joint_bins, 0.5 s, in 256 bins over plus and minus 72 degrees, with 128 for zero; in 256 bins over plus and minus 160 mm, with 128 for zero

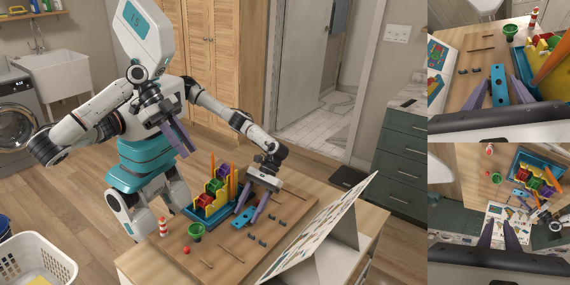R joints 120 56 -74 122 -90 97 -117, 456 -217 348, 64 4 -76, -5 100 1, 26. L joints 67 7 -57 51 -87 76 -65, 573 -73 44, -8 -70 -71, -99 12 0, 62. Torso joints 322. Camera 987 -792 832, -52 69 -51, 81 59 -3

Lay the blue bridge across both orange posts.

128 128 128 128 128 128 128 51 128 128 128 128 128 128 128 59 128
